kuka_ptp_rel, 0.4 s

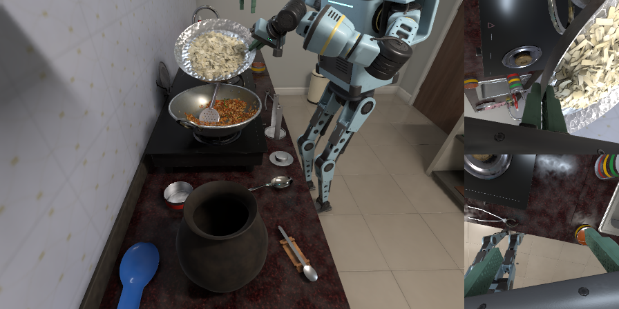R joints 121 64 -86 104 -75 109 -146, 402 -360 1222, 1 0 -100, 17 -99 0, 110. L joints 86 45 -61 94 -80 62 -61, 555 136 1171, 31 -72 -63, 88 -3 47, 4. Torso joints 509. Base. Camera 916 1062 1453, -22 -75 -62, -96 29 -1

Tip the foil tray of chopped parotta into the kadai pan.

R: PTP_REL {A1 -0.02, A2 0.02, A3 -0.01, A4 -0.05, A5 -0.02, A6 -0.01, A7 -0.08}
L: PTP_REL {A1 -4.99, A2 1.66, A3 5.95, A4 -4.88, A5 11.32, A6 -1.23, A7 -7.30}
L: GRIP(0.0)
